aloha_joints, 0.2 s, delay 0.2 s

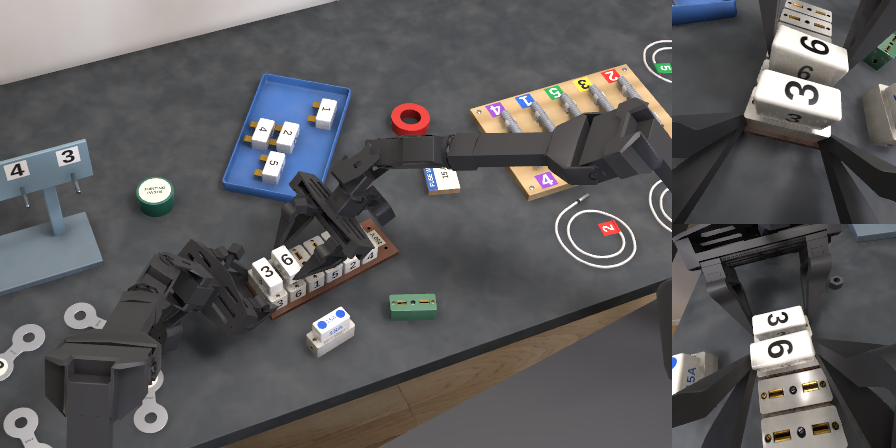R joints 39 46 68 47 47 96, 474 1 56, 0 68 -73, 100 6 6, 49. L joints 34 42 84 -121 -40 -96, 472 56 19, 4 -69 -72, -100 -5 0, 65. Camera -354 466 1309, 53 -34 -78, -51 -86 3
[0.593, 0.738, 1.465, -2.111, -0.703, -1.667, 0.98, 0.675, 0.799, 1.191, 0.828, 0.813, 1.678, 0.74]

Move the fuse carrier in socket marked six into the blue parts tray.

[0.593, 0.738, 1.465, -2.111, -0.703, -1.667, 0.89, 0.660, 0.796, 1.116, 0.828, 0.890, 1.769, 0.59]
